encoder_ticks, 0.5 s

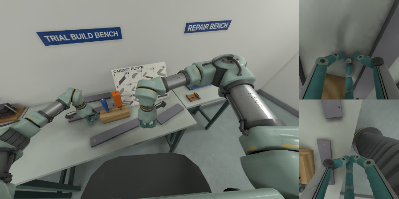R joints 97 16 -102 118 -117 93 77, 382 -14 150, 0 0 -100, -100 6 0, 0, tips 0 -7 146, 7 4 147, -6 5 147. L joints 56 49 -62 81 -145 106 56, 529 378 15, 0 0 -100, 45 89 0, 27, tips 0 22 147, 19 -11 147, -19 -11 147. Torso joints 445. Base. Camera 107 -4 622, 70 -5 -71, -7 -100 0
3150,2227,885,3385,715,3105,2921,0,0,-7,146,7,4,147,-6,5,147,2685,2607,1345,2964,398,3251,2689,27,0,22,147,19,-11,147,-19,-11,147,445,0,0,2048

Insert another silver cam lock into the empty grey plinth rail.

3151,2227,885,3385,715,3106,2921,0,0,-4,145,2,2,144,0,2,144,2690,2609,1342,2969,398,3257,2689,16,0,15,147,13,-8,147,-14,-8,147,444,0,0,2048
